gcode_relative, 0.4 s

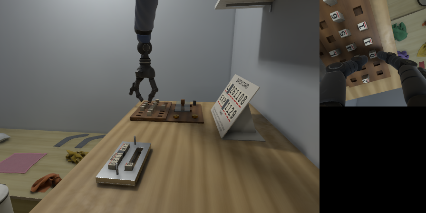R 754 -567 866, 0 0 -100, 34 94 0, 71, tips 0 -24 177, 15 20 178, -15 118 160. Base. Camera -299 -848 1122, 94 18 -27, 19 -98 -1

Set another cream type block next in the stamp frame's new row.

G91 G1 X0.1 Y-0.5 Z-15.0 A0.0 B0.0 C0.3 S71.1
